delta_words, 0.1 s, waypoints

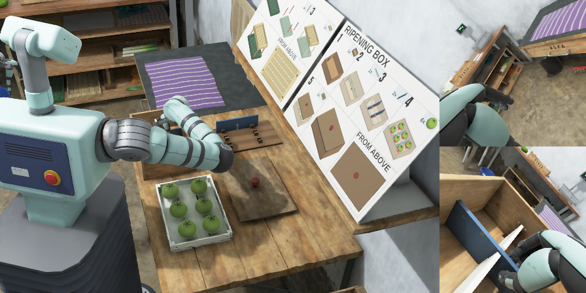R -205 1098 1434, -4 100 0, -37 -1 93, 5, tips 15 32 103, 18 50 104, 4 49 102. L -736 891 1466, 1 100 0, -15 0 -99, 81, tips 12 8 104, 18 -87 105, 3 -87 106. Base. Camera 1149, 0 63 78, 100 0 0

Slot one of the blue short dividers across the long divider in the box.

R up 1 open 6t500496500i500504500m500504500 L right 1 tipaway 0i500500500m500500500 B500500500
